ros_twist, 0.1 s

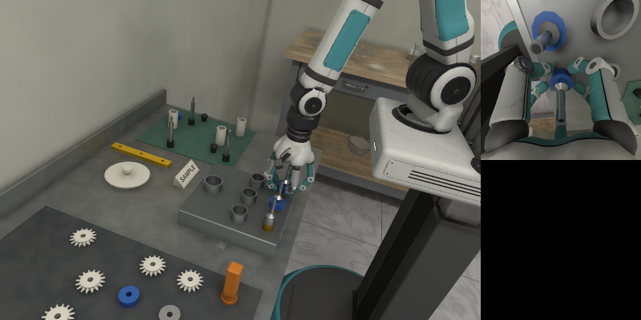R 345 133 80, 0 0 -100, 37 -93 0, 47, tips 0 -32 146, 30 -10 146, 18 26 146, -18 26 146, -30 -10 146. Base. Camera 329 923 638, 15 -82 -54, -95 -27 15

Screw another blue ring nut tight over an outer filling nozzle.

twist: {linear: {x: -0.001, y: -0.003, z: 0.001}, angular: {x: 0.00, y: 0.01, z: 1.95}}
gripper: {position: 0.047}
thumb: {thumb_x: 0.000, thumb_y: 0.000, thumb_z: 0.000}
index: {index_x: 0.000, index_y: 0.000, index_z: 0.000}
middle: {middle_x: 0.000, middle_y: 0.000, middle_z: 0.000}
ring: {ring_x: 0.000, ring_y: 0.000, ring_z: 0.000}
little: {little_x: 0.000, little_y: 0.000, little_z: 0.000}
cmd_vel: {linear: {x: 0.000, y: 0.000}, angular: {z: 0.00}}
